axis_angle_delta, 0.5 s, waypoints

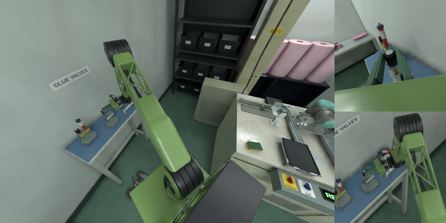R 863 131 188, 8 99 -15, 100 -8 0, 28. Base. Camera 1 142 877, 52 -45 -73, -65 -76 0

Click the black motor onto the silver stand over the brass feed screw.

position: 0.1 -0.1 -1.0; rotation: 0.53 0.08 -0.85 0.1; gripper: 1.7
base: 0.1 0.0 0.0
